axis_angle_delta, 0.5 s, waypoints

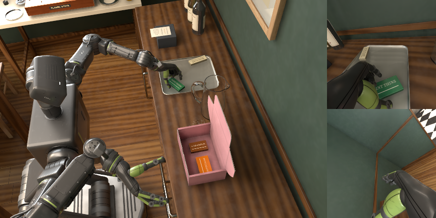R 387 -366 396, 100 -3 -9, -5 -94 -33, 96, tips 15 -12 123, 21 106 124, 4 106 125, -13 107 122, -28 104 102. L 526 337 26, 25 -35 -90, -83 -56 -1, 44, tips 15 -7 124, 15 -87 125, 6 -44 74, -10 -40 66, -21 -39 60. Base. Camera 384 -753 1243, 4 60 -80, 99 -14 -6

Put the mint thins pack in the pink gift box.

right position: 0.0 0.0 0.0
left position: 0.0 -0.1 -0.8; rotation: 0.39 0.82 0.42 0.1; gripper: 3.4; thumb: 0.0 -0.9 0.0; index: 0.0 0.9 0.0; middle: 0.0 0.0 -0.1; ring: 0.0 0.0 0.0; little: 0.0 0.0 0.0
base: 0.0 0.0 0.0
